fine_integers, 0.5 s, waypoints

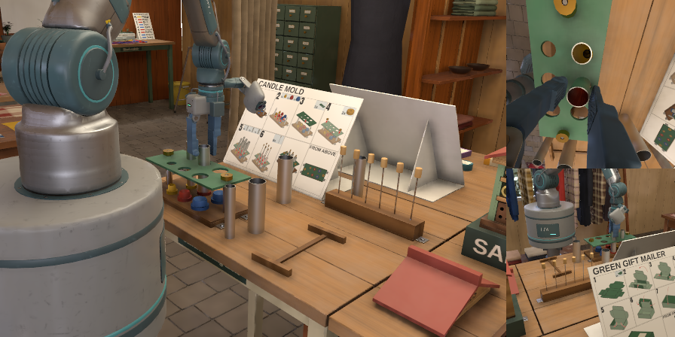R 362 413 137, -2 -1 -100, 97 25 -2, 39. Base. Camera 60 -791 522, 31 89 -33, 95 -32 3
36218,41321,13654,-19181,-24809,280,3884,0,0,0

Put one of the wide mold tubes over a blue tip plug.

36306,41314,14681,-19188,-24813,156,5301,-4,5,0
